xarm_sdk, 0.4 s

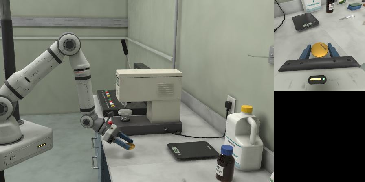R 499 357 58, 82 32 -47, 36 -93 0, 58. Camera 1273 -767 662, -53 81 -24, 83 55 2
arm.set_servo_cartesian([499.1, 357.1, 57.7, 180.0, -61.7, 21.3])
arm.set_gripper_position(451)

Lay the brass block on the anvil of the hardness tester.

arm.set_servo_cartesian([435.2, 404.0, 111.1, 179.9, -62.1, 27.2])
arm.set_gripper_position(374)
